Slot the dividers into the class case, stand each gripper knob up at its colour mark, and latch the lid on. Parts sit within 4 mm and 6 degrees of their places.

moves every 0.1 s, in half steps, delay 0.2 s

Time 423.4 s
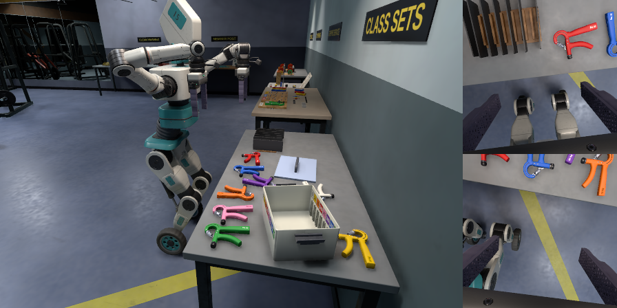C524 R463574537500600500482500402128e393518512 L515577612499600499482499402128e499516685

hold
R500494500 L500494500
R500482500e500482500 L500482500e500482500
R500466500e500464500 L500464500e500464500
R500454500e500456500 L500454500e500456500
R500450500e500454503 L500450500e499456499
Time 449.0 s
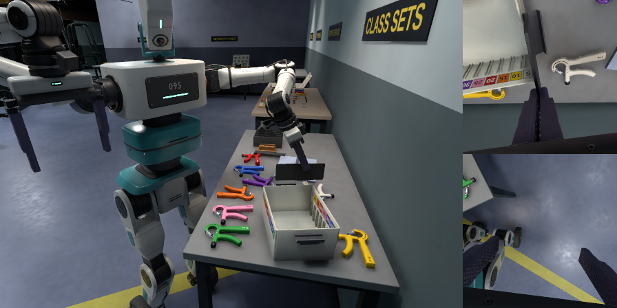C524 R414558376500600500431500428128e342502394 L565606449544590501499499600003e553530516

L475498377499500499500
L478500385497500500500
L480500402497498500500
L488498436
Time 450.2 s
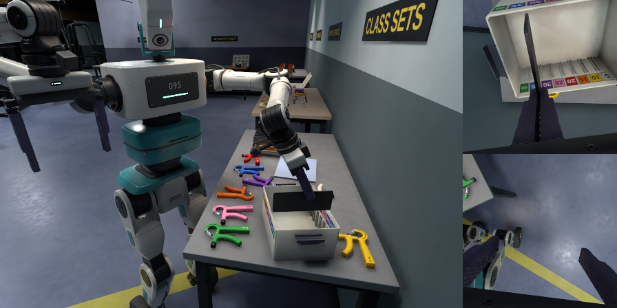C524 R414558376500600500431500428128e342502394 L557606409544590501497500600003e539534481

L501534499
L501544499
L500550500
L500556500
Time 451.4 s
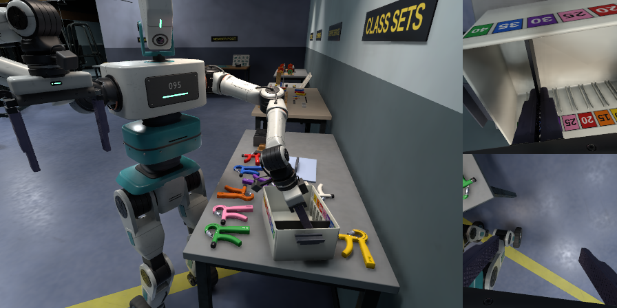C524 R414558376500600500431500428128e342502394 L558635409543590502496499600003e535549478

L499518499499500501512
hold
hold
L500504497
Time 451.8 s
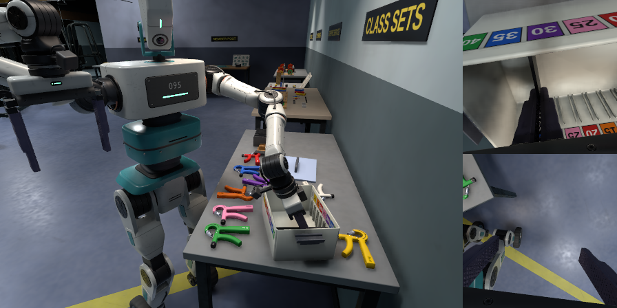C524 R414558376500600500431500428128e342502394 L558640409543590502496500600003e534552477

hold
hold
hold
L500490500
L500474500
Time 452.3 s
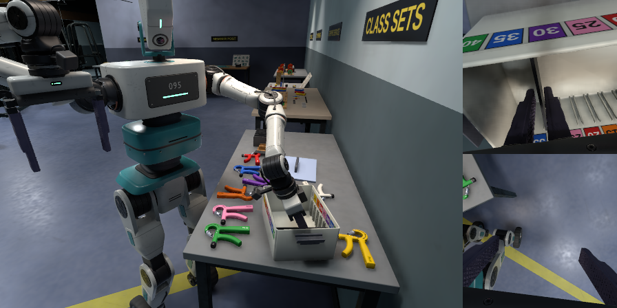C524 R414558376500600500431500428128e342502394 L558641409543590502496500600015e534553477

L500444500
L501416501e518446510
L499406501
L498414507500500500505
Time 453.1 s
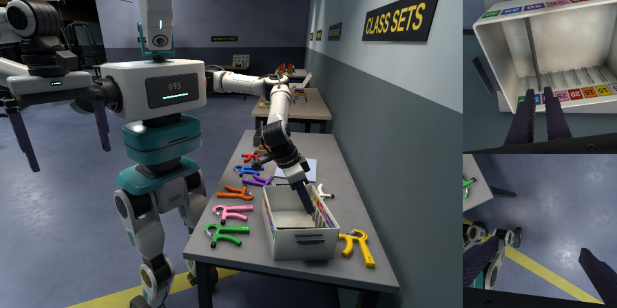C524 R414558376500600500431500428128e342502394 L558616413543590501498500600020e542537486

L503506623503502509500
L501506627503504509500
L500506629503504509500
L500508629504504510500
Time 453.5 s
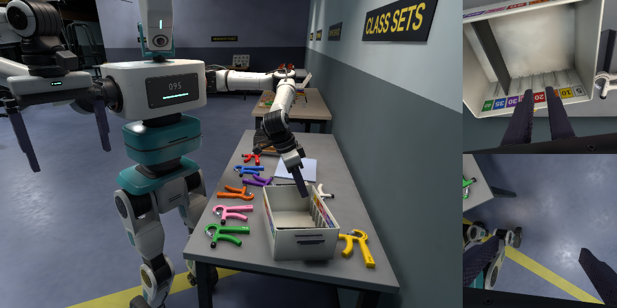C524 R414558376500600500431500428128e342502394 L558616437538592501500499600020e552536510

L501508627504504510500e502494626
L502506629503502509500e491494634
L500506629501502510500
L500506629503504509500
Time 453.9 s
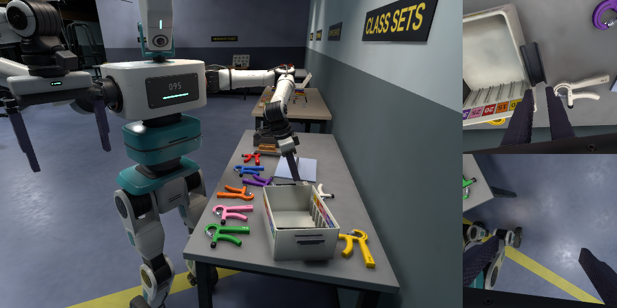C524 R414558376500600500431500428128e342502394 L558617462533594500503498600020e554535532

L500508629504504510500
L501506627503504509500
L500506629503504509500
L500506629503504509500e398518613
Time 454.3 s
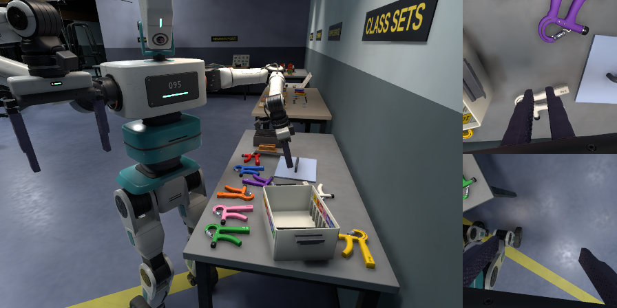C524 R414558376500600500431500428128e342502394 L558618490526596500506498600020e545536563

L500504629503502509500e388522603
L498504627503502509500
L498506627503504509500
L497506629503504509500
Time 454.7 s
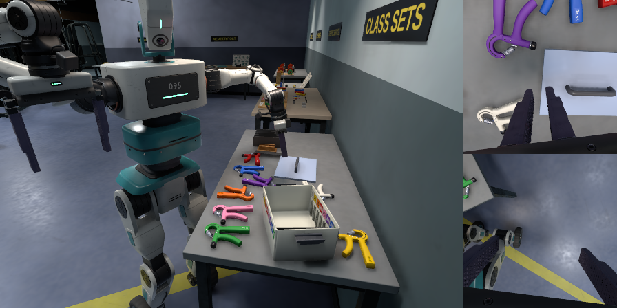C524 R414558376500600500431500428128e342502394 L558619519520598500510498600020e523540589

L498504630501504507500e395504538
L500504629501504507500e411502526
L498506627501506510500e429500516
L498504627501506510500e445498509
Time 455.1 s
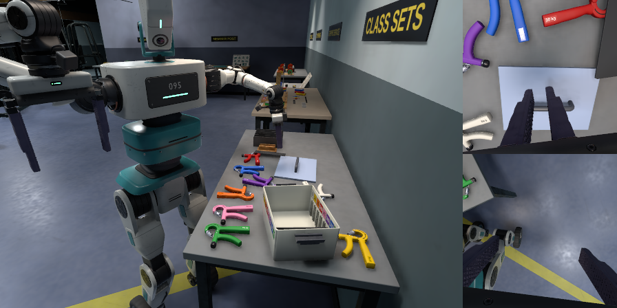C524 R414558376500600500431500428128e342502394 L558620551514599500513498599020e493542603

L498504627501504507500e453494506
L497506629501504507500e465496504
L498504627501506507500e482500501
L498504624503506509500e497498500
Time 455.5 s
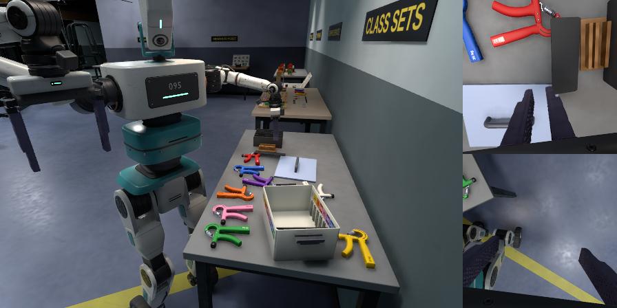C524 R414558376500600500431500428128e342502394 L557621579507600499516499599020e482541605

L498504613501504507500e503498500
L499504596503504506500e510502499
L499502565e508500500
L500502534501502501500
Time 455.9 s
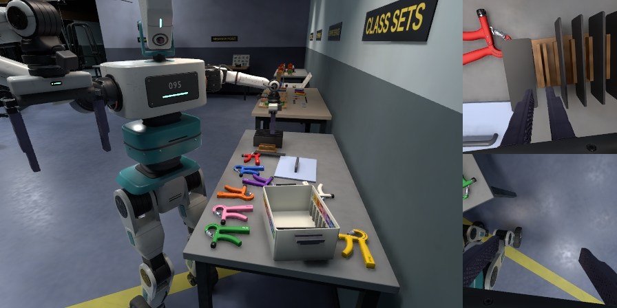C524 R414558376500600500431500428128e342502394 L557622603502600499519501598020e482541605

hold
L500498503
hold
L500500500
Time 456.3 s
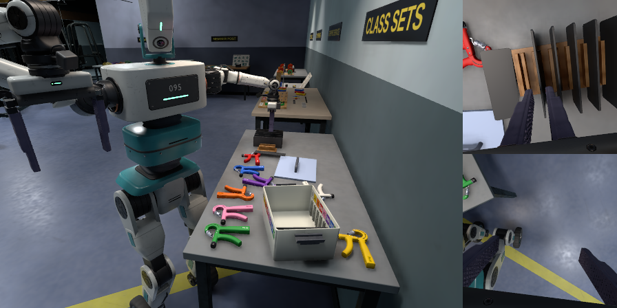C524 R414558376500600500431500428128e342502394 L557622613500600499521501598020e484541605

hold
L501502501
L501508501
L501522499
L500534500
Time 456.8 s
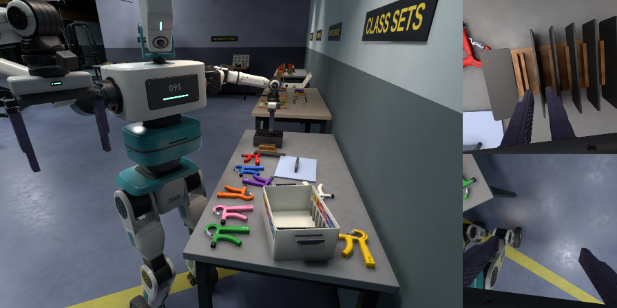C524 R414558376500600500431500428128e342502394 L557623613500600500521500598020e484541605

L501544501
L500552500
L500548500e506520497
L500538500e506518497
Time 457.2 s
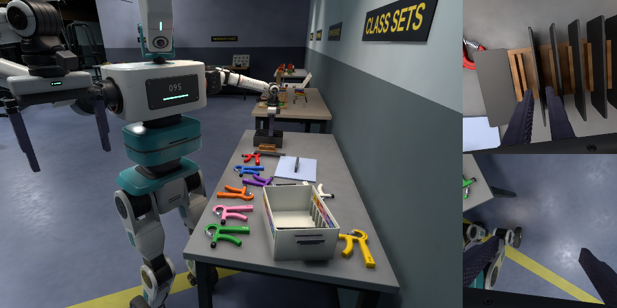C524 R414558376500600500431500428128e342502394 L557633613500600500521500598020e486544604

L501524499e507510499
L500510500e503504500
L500502500e497502500
hold
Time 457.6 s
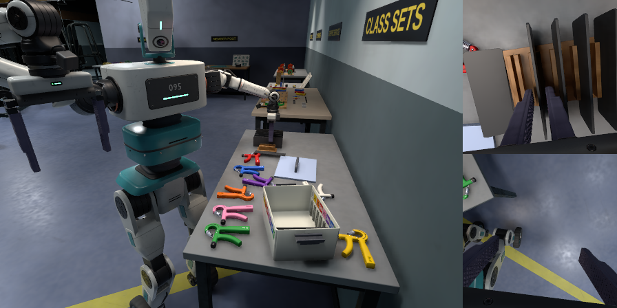C524 R414558376500600500431500428128e342502394 L557639613500600500521500598020e487546604

hold
L500500500501500501480
hold
L500500500500500500500
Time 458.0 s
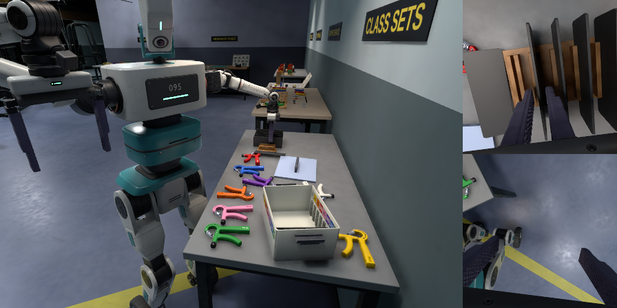C524 R414558376500600500431500428128e342502394 L557638613500600500521500598020e487546604

hold
hold
hold
L500492500
L500476500
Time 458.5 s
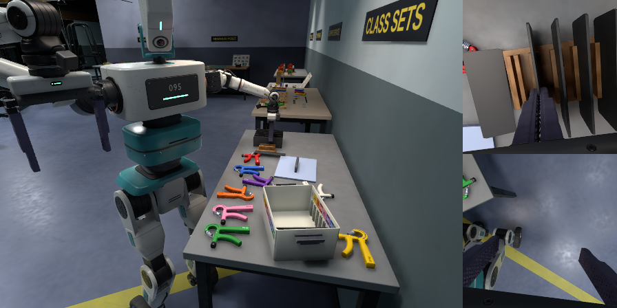C524 R414558376500600500431500428128e342502394 L557638613500600500521500598003e487546604

L499442499
L499410493e484472504
L499394470e482468504
L499396442499498501500e487470504
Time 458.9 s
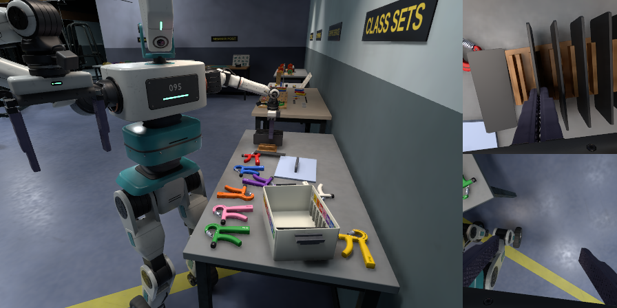C524 R414558376500600500431500428128e342502394 L557629613500600500521500598003e484542605

L500424408499496501500e496476499
L500456383500496500500e510484499
L500482371500496500500e523496497
L500494368499496501500e535498496
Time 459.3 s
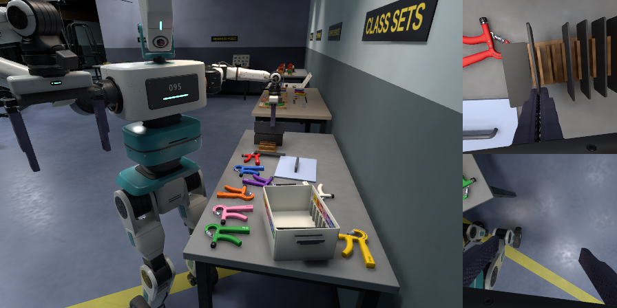C524 R414558376500600500431500428128e342502394 L557611600500600500519500598003e482537605

L499498367499494501500e551502492
L499498367e560502490
L499498367497496500500e572506483
L500498368497494500500
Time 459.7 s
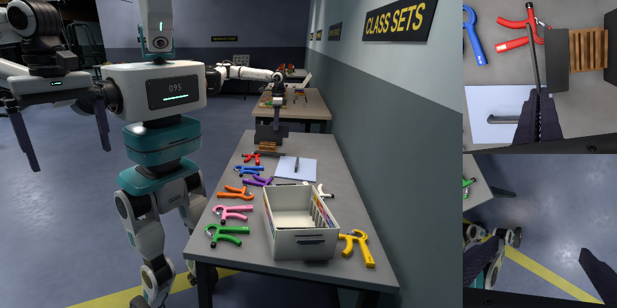C524 R414558376500600500431500428128e342503395 L557608572500600501516499599003e490536604

L500498368
L500498368499496501500
L500498368497494500500
L500498368499494499500
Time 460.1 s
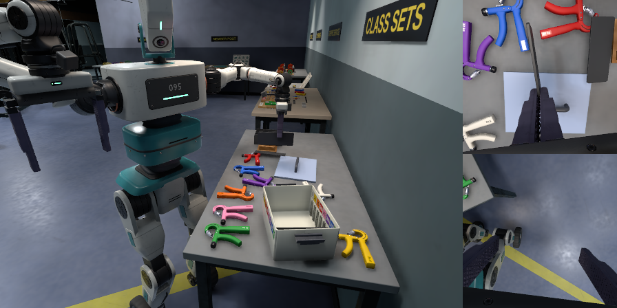C524 R414558376500600500431500428128e342502394 L557608539500600501512499599003e514537596

L499496370
L499496370500496500500
L500498368497494500500
L500498368497494500500
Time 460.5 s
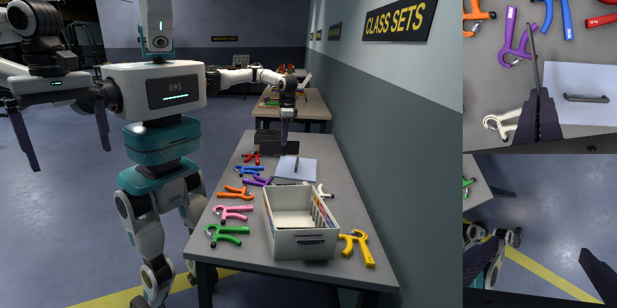C524 R414558376500600500431500428128e342502394 L556607509500600501509499600003e536539577

L500496368499496499500e565500384
L500496368499496499500
L500496368499496499500
L499498370499496499500
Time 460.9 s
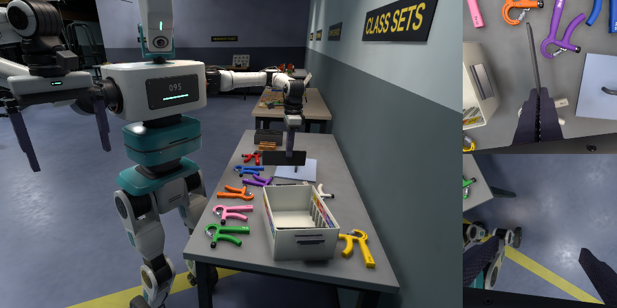C524 R414558376500600500431500428128e342502394 L556607484499600501505499600003e548540558

L499498370499496499500
L500498368497496500500
L500498368497496500500
L500496371499496499500
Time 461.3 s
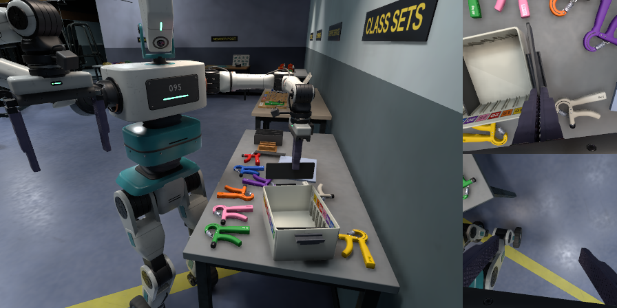C524 R414558376500600500431500428128e342502394 L556607451500600501501499600003e554540522

L500496380499496499500
L500498397497496497500
L501498432
L502498465
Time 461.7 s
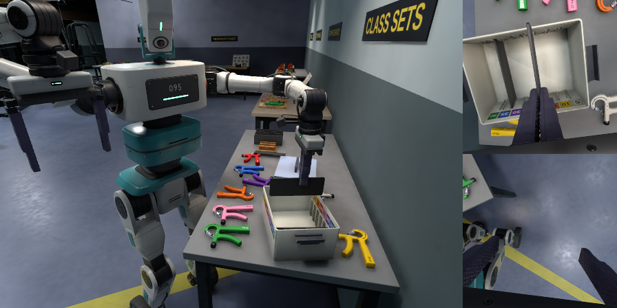C524 R414558376500600500431500428128e342502394 L556606423499600501498499600003e547540495

hold
L501500499499500501500
hold
hold
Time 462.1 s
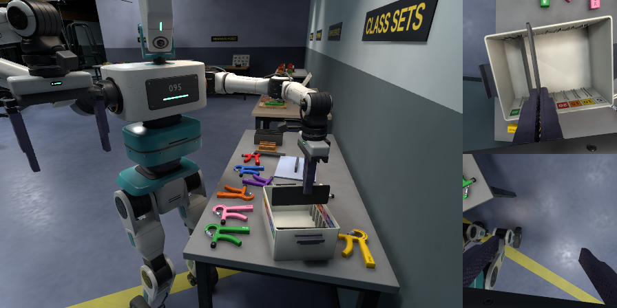C524 R414558376500600500431500428128e342502394 L556606416500600500497500600003e545540490

L501504499
L501508499
L500520500
L501534501
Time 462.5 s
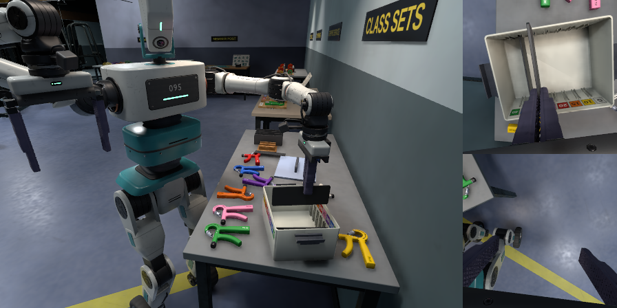C524 R414558376500600500431500428128e342502394 L556607416500600500497500600003e545541490

L501546501
L500552500
L500554500
L500558500
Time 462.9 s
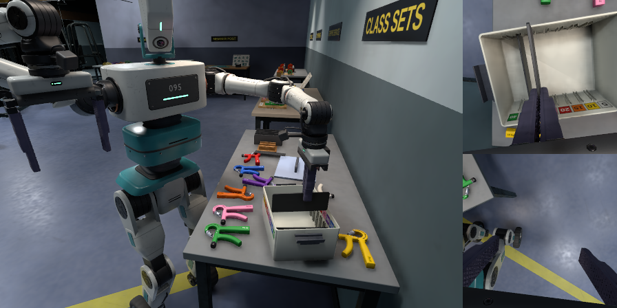C524 R414558376500600500431500428128e342502394 L556615416500600500497500600003e544545490

L500560500
L500560500
L499558499
L499558499
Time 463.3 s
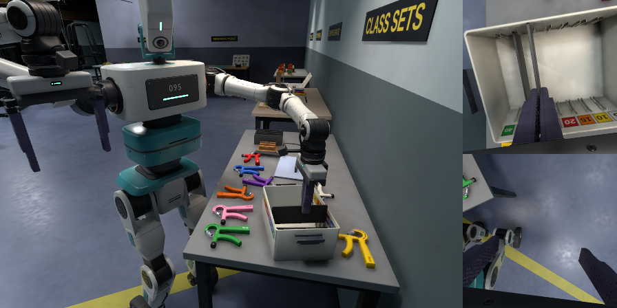C524 R414558376500600500431500428128e342502394 L556627416499600500497500600003e543551489

L499554499
L499546499
L499530499
L499516499501500499512
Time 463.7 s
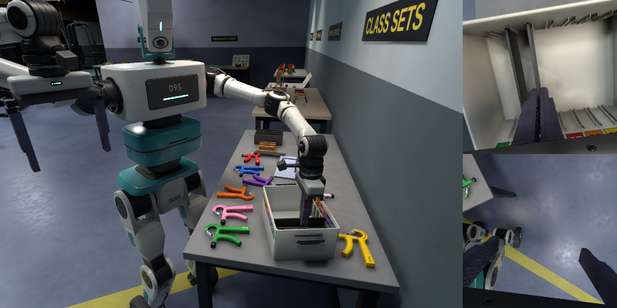C524 R414558376500600500431500428128e342502394 L556637416499600500497500600003e542555488

L499510499
hold
hold
hold
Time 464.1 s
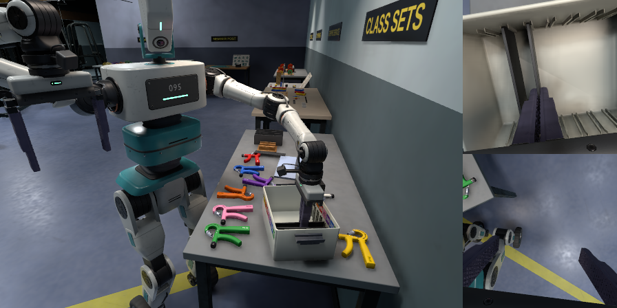C524 R414558376500600500431500428128e342502394 L556640416499600500496500600003e541557487

L501500499499500499500
hold
hold
hold
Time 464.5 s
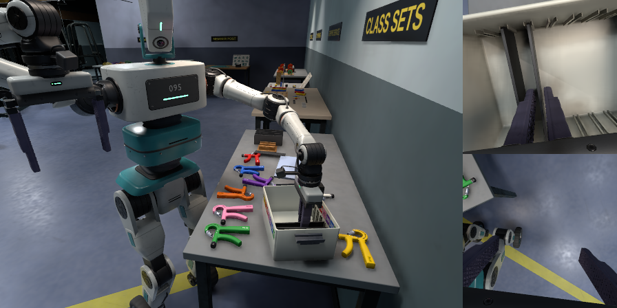C524 R414558376500600500431500428128e342502394 L556641416500600500497500600015e540557487

L500490500
L500474500
L500442500
L500416500
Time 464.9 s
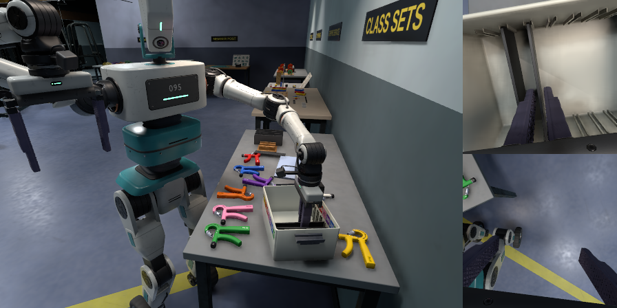C524 R414558376500600500431500428128e342502394 L556640416500600500497500600015e541556488

L499408501
L500416508500500500505
L501444527e519468529
L501474552e528478554
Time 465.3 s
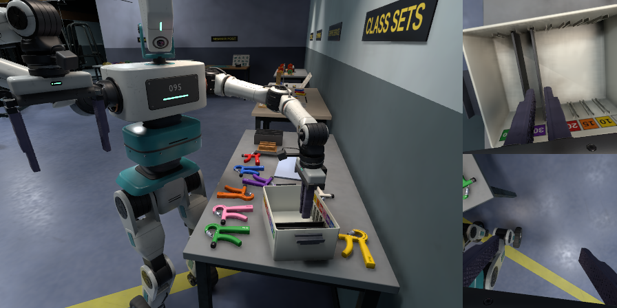C524 R414558376500600500431500428128e342502394 L556624416500600500497500600015e544549490

L502494585501502501500e534492584
L501504613501504501500
L501504624501506501500
L500506629
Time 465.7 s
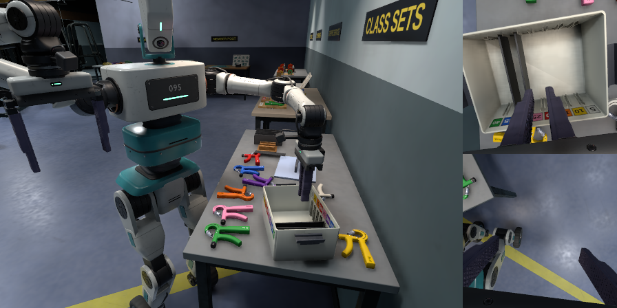C524 R414558376500600500431500428128e342503394 L556616428500600500497500600020e550544503

L502506629501504501500
L502506629501506501500
L501506630
L501506630501504501500
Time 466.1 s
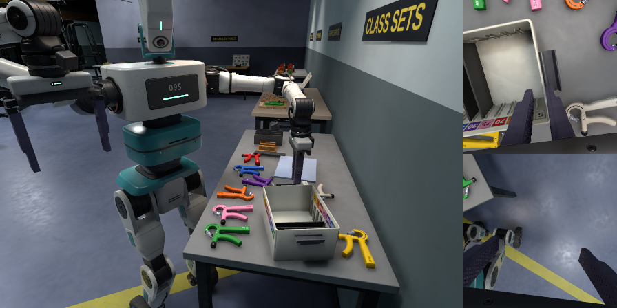C524 R414558376500600500431500428128e342502394 L557617459501600499501501600020e553544538

L501506630501506501500
L502506629
L502504629501504501500
L502504629501504501500
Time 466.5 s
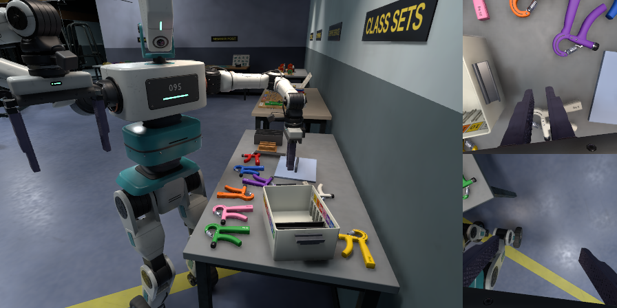C524 R414558376500600500431500428128e342502394 L557618484501600499505501600020e547543559

L501504627501504501500
L501506627501504501500
L501506627503504500500e411488575
L501504630503504500500
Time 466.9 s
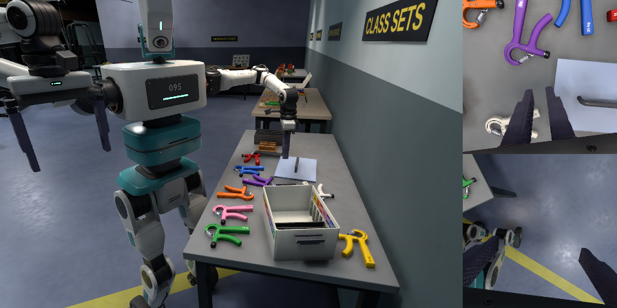C524 R414558376500600500431500428128e342502394 L557619513500600499508501600020e531539583

L501504627501506501500
L501504627
L501504627500504500500
L502504629500506500500e428490523
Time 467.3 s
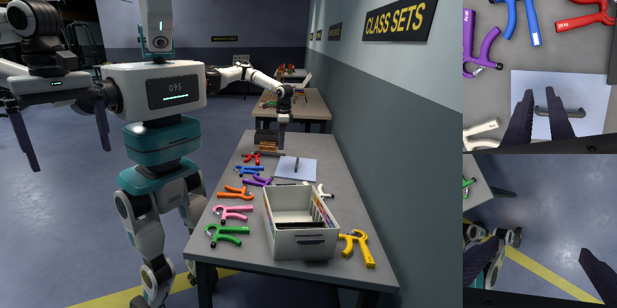C524 R414558376500600500431500428128e342502394 L558620545500600500512500599020e506534599

L501504630e436500517
L501504627503504500500
L501504627503506500500
L501504627
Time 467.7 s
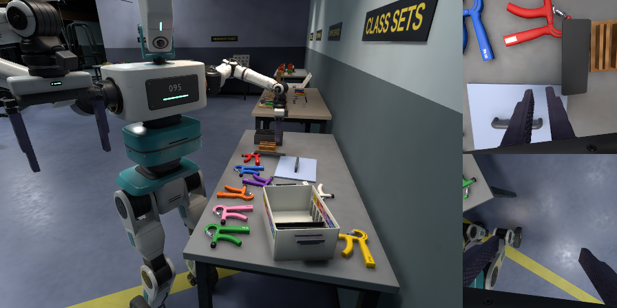C524 R414558376500600500431500428128e342502394 L558621574500600499514501599020e491533603

L501504627500504500500e479510504
L502504626500506500500e491518503
L503504615501506499500
L503504598503504500500
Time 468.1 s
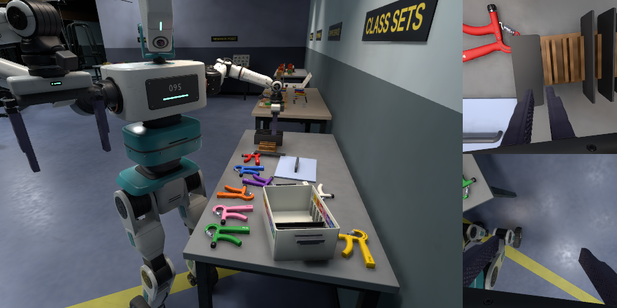C524 R414558376500600500431500428128e342502394 L558622599500600499517501598020e487533604

L503502564
L501502533
L500500511
hold
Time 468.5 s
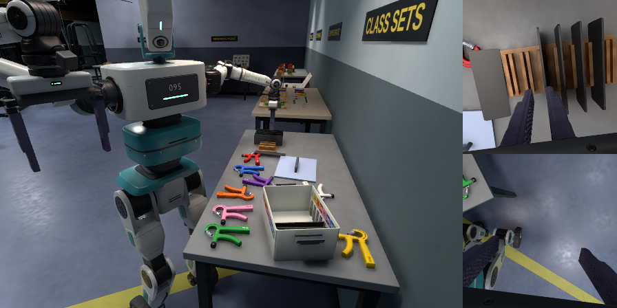C524 R414558376500600500431500428128e342502394 L559622620500600499520501598020e489535604

hold
hold
L501504501
L501508501
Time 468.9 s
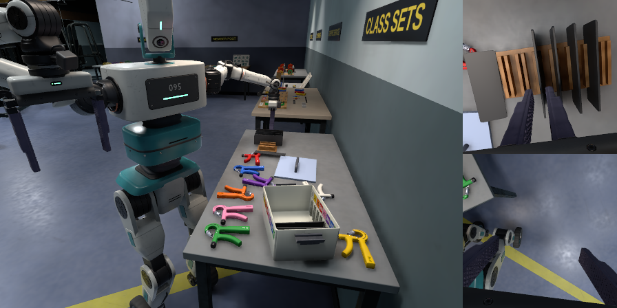C524 R414558376500600500431500428128e342502394 L559622621500600500520500598020e489535604

L501520499500502500500
L501534499
L501546501e508522500
L501552501e509528497
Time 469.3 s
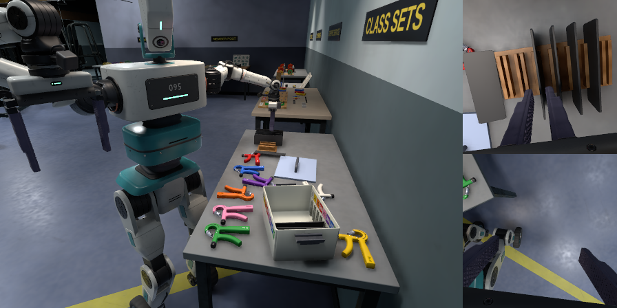C524 R414558376500600500431500428128e342502394 L559626622500600500521500598020e490537604

L500546500
L500536500
L501524499
L500512500
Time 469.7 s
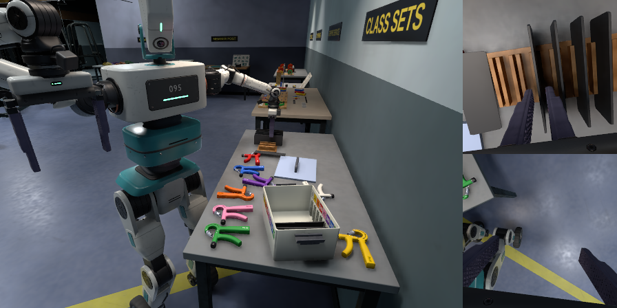C524 R414558376500600500431500428128e342503395 L559636622499600500521500598020e493542603

hold
hold
L500500500500500500480
hold
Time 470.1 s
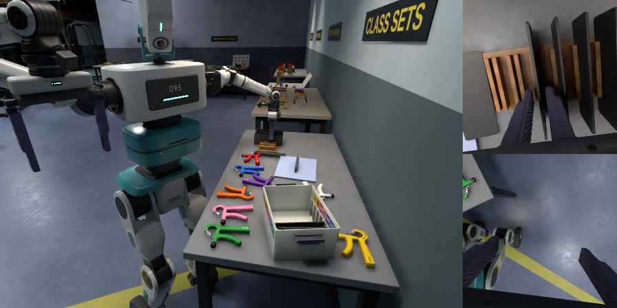C524 R414558376500600500431500428128e342503395 L559639622500600500521500598020e493542603

hold
hold
hold
hold
hold
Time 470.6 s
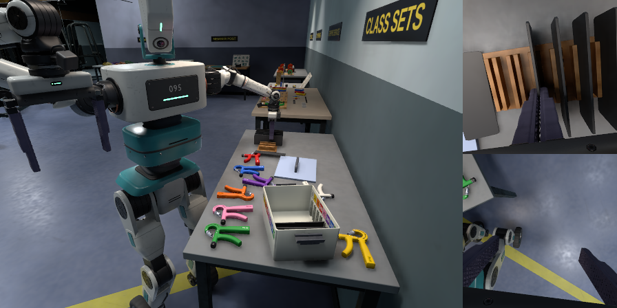C524 R414558376500600500431500428128e342503395 L559639622500600500521500598003e493542603

hold
L499490499
L499474499
L499442499
L499410493e476470504
L500394469500498500500
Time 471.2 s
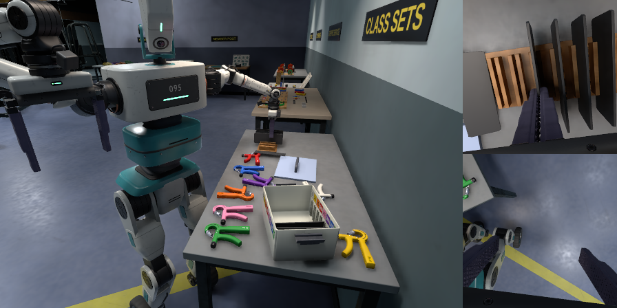C524 R414558376500600500431500428128e342503395 L559634622500600500521500598003e492541603

L499396442
L498424409500496500500
L499458381e489484500
L498482368499496501500
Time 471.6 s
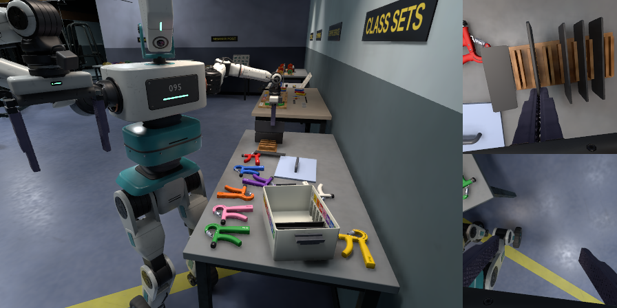C524 R414558376500600500431500428128e342502394 L559611609501600501519499598003e485530604

L499494367499494501500
L498500366497494500500
L499500364497496500500e541502494
L500498366497496500500e557512489
